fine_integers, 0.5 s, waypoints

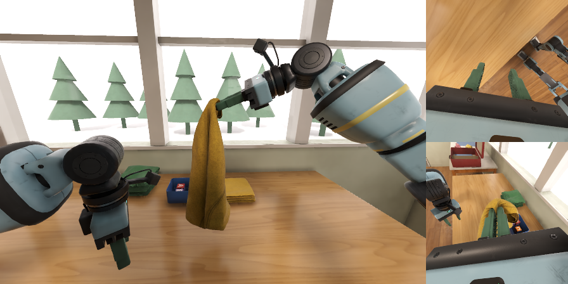R 633 -49 469, 34 86 -37, 92 -23 31, 4. L 478 175 174, 2 -3 -100, -87 -49 0, 49. Base. Head -3 15. Camera 235 -5 472, 96 -5 -26, -5 -100 0
63337,-4861,46944,-16378,-15848,-14000,412,47805,17458,17429,26987,-15742,473,4863,0,0,0,-509,2612

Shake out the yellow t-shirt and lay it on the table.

63377,-4818,47009,-17902,-14890,-14755,596,50464,19596,22344,24929,-15367,3440,4863,6,-8,1,-510,2617
